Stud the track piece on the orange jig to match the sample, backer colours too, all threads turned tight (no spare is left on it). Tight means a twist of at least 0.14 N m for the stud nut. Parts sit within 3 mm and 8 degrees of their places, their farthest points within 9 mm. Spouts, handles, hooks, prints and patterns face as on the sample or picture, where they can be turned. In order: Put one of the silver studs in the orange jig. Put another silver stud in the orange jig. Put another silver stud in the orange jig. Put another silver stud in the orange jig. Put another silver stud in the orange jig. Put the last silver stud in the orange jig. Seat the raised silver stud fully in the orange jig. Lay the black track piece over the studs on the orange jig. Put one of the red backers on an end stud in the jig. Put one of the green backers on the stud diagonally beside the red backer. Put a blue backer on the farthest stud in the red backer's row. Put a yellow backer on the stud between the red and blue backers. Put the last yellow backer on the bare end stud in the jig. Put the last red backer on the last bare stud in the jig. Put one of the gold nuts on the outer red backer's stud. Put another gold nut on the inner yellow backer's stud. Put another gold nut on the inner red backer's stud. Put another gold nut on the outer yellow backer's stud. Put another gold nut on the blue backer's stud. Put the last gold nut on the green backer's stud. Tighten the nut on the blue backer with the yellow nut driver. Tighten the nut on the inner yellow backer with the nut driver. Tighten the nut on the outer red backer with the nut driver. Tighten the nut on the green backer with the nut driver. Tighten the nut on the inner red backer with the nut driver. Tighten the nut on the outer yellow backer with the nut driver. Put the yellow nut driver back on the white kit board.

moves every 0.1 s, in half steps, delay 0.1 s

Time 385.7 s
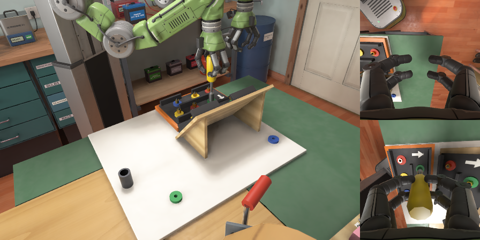C536 R517595444500600499550499414016t518484630i518516631m482515631r482485631e444560445 L552593489500600500586500551030t518523631i518477631m482478630r482523631e481541520

R497498500500470500500t500497500i500503500m500503500r500497500
R497498500500446500500t500496500i500505500m500505500r500496500
R497498500500424500500i500503500m500503500
R497498500500404500500i500502500r500497500
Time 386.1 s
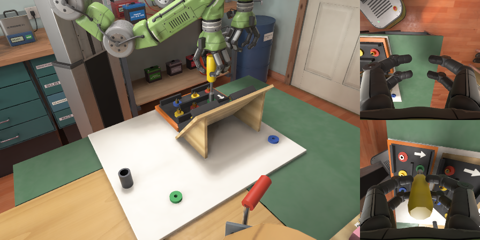C536 R517595444500600499569500428023t518480630i518519631m482519631r482482631e444559445 L552593489500600500586500551030t518523631i518477631m482478630r482523631e481541520

R496498498500392500500
R497498500500386500500
R497500500500384500500
R497498500500386500500
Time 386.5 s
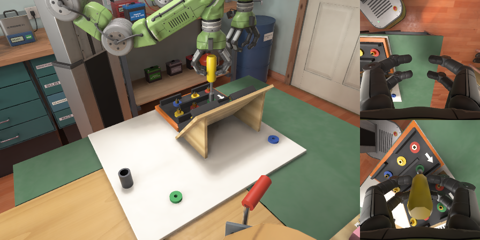C536 R517595444500600499600500494027t518478630i518521631m482521631r482479631e443557445 L552593489500600500586500551030t518523631i518477631m482478630r482523631e481541520

R497498500500386500500
R497500500500386500500
R497500500500386500500
R497498500500386500500
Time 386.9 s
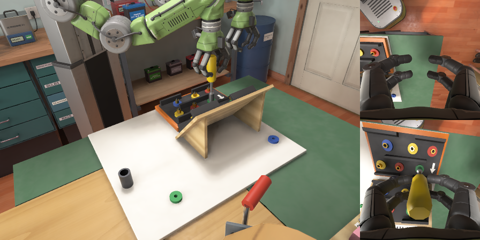C536 R517595444501600500571500570027t518478630i518521631m482521631r482479631e442555445 L552593489500600500586500551030t518523631i518477631m482478630r482523631e481541520

R497498500500386500500
R497498500500386500500
R497498500498384501500
R497498500500384500500
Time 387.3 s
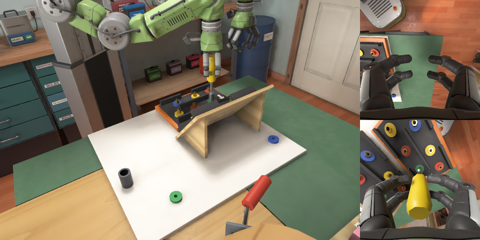C536 R517595444500600500497500600027t518478630i518521631m482521631r482479631e442553445 L552593489500600500586500551030t518523631i518477631m482478630r482523631e481541520

R497498500500386500500
R497500500500386500500
R498498501499386498500
R497500500500384500500
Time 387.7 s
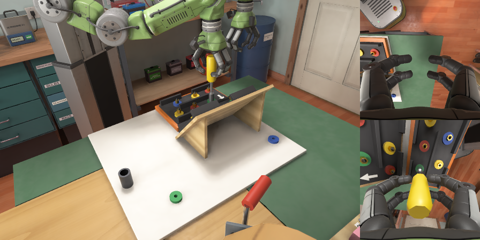C536 R517595444500600500424500564027t518478630i518521631m482521631r482479631e441550445 L552593489500600500586500551030t518523631i518477631m482478630r482523631e481541520

R497498500500386500500
R497498500500392500500
R497498500500402500500
R497498500500422500500
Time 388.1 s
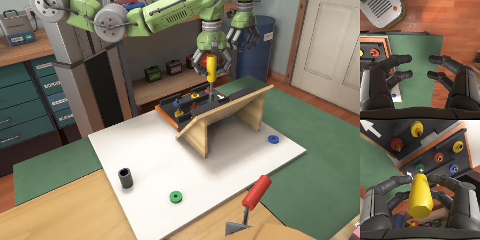C536 R516595444500600500401500488027t518478630i518521631m482521631r482479631e441546445 L552593489500600500586500551030t518523631i518477631m482478630r482523631e481541520

R497500500500444500500
R497500500500470500500
Re496482498
Re497482500 Le502502499
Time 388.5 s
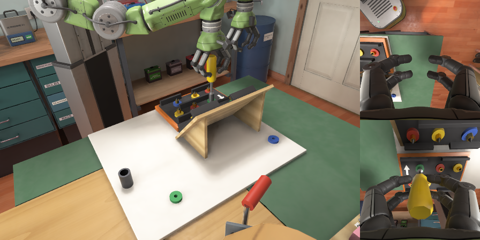C536 R516595444500600500415499448027t518478630i518521631m482521631r482479631e440545445 L552593489500600500586500551030t518523631i518477631m482478630r482523631e481541520

hold
R497498500
hold
Rt500504501i500497500m500497500r500503500
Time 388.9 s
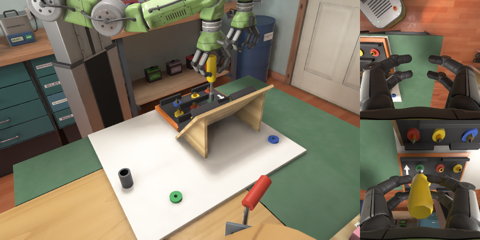C536 R516595444500600500415499447027t518478630i518521631m482521631r482479631e440542445 L552593489500600500586500551030t518523631i518477631m482478630r482523631e481541520

Rt500506501i500495500m500495500r500505500
R497502500t500506500i500495500m500495500r500505500
Ri500495500m500495500r500505500
Rt500498500i500495500m500498500r500505500
